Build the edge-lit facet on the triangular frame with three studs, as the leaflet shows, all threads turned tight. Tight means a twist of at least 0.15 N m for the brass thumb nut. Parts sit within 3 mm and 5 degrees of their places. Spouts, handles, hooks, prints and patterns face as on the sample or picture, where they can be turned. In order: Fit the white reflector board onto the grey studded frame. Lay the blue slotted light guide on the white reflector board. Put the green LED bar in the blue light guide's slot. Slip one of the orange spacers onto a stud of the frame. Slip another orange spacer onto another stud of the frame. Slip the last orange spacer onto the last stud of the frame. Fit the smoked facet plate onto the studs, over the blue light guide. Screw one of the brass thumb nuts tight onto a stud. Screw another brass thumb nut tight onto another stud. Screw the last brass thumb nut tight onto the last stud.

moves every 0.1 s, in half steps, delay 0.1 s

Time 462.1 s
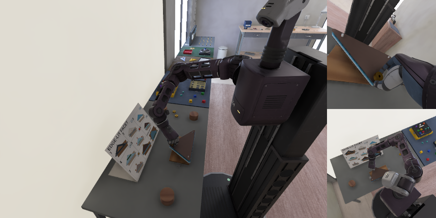C536 R510669402500600500575500434015t511520605i513557605m506538554r491535547l481535543e522595463

R533500501i500505500m500499506l501498503
R539502490t502498499m500499506r500499506l501499504
R534502475m500499506l500500503
R521502466t501504499l500500502
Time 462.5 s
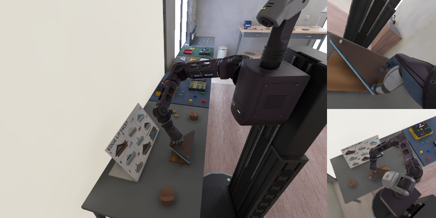C536 R516669401500600500575500433027t513510605i512562605m505536559r492534552l482533547e524595465

R504500462t499507499m500500502r500500502
R485500468t496508499r500500502l500500501
R469500479t492506500l500500501e486494478
R462502499t490501500l500500501
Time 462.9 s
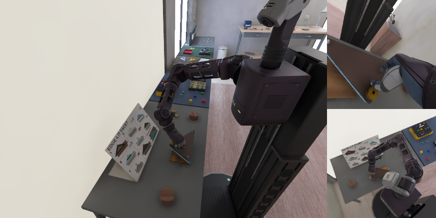C536 R516669396501600500574500433017t519520603i513563605m506536562r492534555l482533548e522596461

R465504517t491496501l501500501
R480504528t494492502l501500501
R496504535t499490502
R514504528t502490502
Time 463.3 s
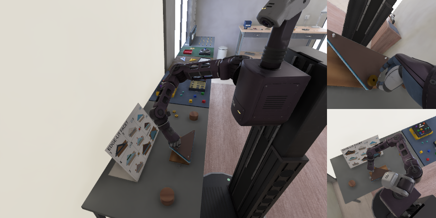C536 R511669399500600500575500434016t506521603i513563605m506536562r492534555l482533549e521595461

R529504515t506493501
R536502495t508498501
R534502481t509502500
R521502469t507508500
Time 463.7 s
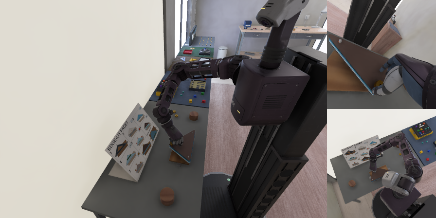C536 R515669401500600500575500433032t510505605i513563605m506536562r492534555l482533550e523595465

R505502464t503512500e485494476
R485502468t498512499
R470502478t494510499
R463502498
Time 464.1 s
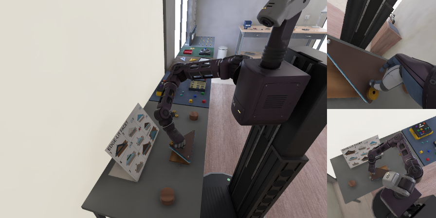C536 R516669396501600500574500433017t521519604i513563605m506536562r492534555l482533550e521595461

R466504516t491498501
R478504530t492492502
R492504536t494486503
R511506530501500502500t498481503
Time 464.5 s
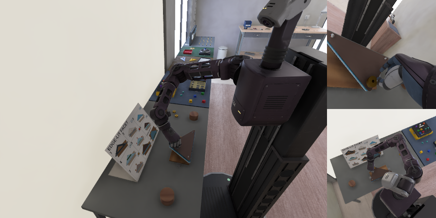C536 R511669398501600500575499434005t508532601i513563605m506536562r492534555l482533550e521595461

R525506523t504479504
R533506508t509480503
R533508492t515486503
R524508476t520497502
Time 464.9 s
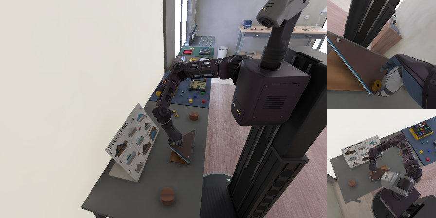C536 R515669400499600500575501434032t497505602i513563605m506536562r492534555l482533550e523594465

R511506467t522508502e489498481
R496504469t519516501e486500475
R485502476t510522500e489502478
R475502493t500525499e495498491
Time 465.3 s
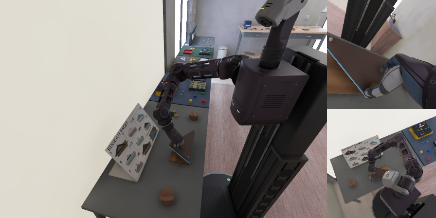C536 R515669397500600501574501433040t526497604i513563605m506536562r492534555l482533550e522595461

R473502508t494526499
R483502520t490525499
R498502523t489521498
R516502518t490516498
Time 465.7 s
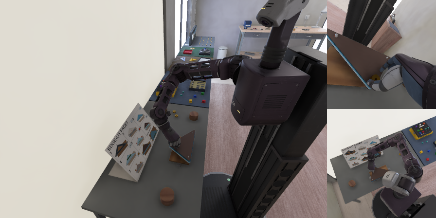C536 R511670400500600501574500433021t526516604i513563605m506536562r492534555l482533550e521595461

R528500508t491512498
R533500492t492510498
R530500479t491506499
R518502481t493500500
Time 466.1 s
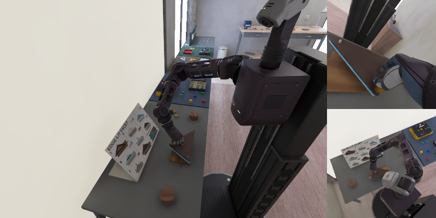C536 R516669401500600500575500433009t515528602i513563605m506536562r492534555l482533550e523595465

Rt498491502
Rt501489502
Rt502490502
Rt502491501
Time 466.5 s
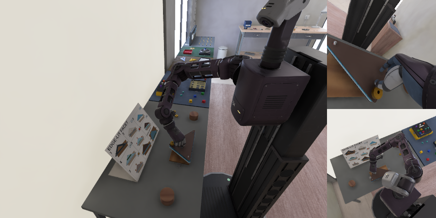C536 R517669399500600500575500434014t512523603i513563605m506536562r492534555l482533550e523595464

R499502493t501491501
R496504480t500492501
R486504472t498493501
R475504477t496494501
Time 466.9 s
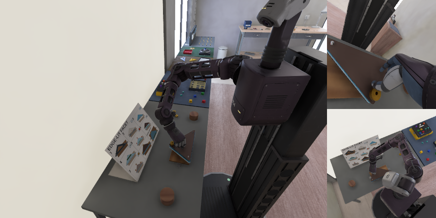C536 R518669397500600500575500433020t517517604i513563605m506536562r492534555l482533550e523595463

R465504491t493493501
R463504509e496492495
R470504526t493487501
R486504536t498486500
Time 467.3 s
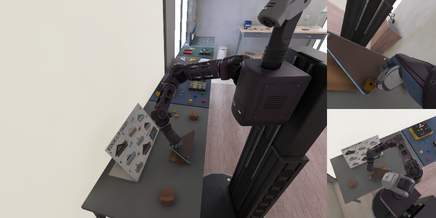C536 R512669396500600500575500433017t509520604i513563605m506536562r492534555l482533550e521596460

R508504533t501490500
R524502519t503501500
R533502501t503506500
R532500485t503507500
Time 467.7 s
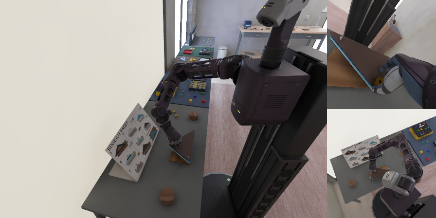C536 R513670402500600500575500433027t510510605i513563605m506536562r492534555l482533550e523595464

R524500473t501507500
R511500464t500509499
R495502464t497510499
R475502471t493508499e486494478
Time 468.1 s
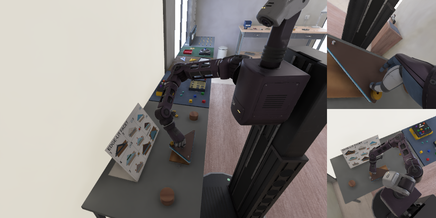C536 R517670398500600501574500433022t519515605i513563605m506536562r492534555l482533550e523596463

R467502489t492503499
R463502509t493499500
R473502524t495495500
R489504533t498491501
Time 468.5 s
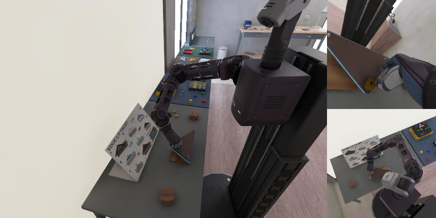C536 R511670396500600500575500433011t510526603i513563605m506536562r492534555l482533550e521596460

R506504532t501490502
R523504523t505490502
R535502507t508495501
R538502488t509500501
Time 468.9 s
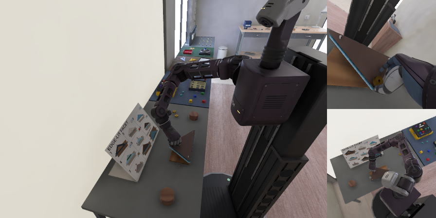C536 R513670402500600500575500433026t506511604i513563605m506536562r492534555l482533550e523596464

R527502473t508505500
R512502463t505509500e486496478
R495500464t500511500
R476500473t496510500
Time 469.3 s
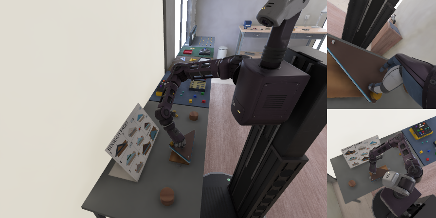C536 R517670398500600501574500433026t521511605i513563605m506536562r492534555l482533550e523596463

R467502489t491507500
R463502509t491500500
R470504524t491495500
R485504534t493489501
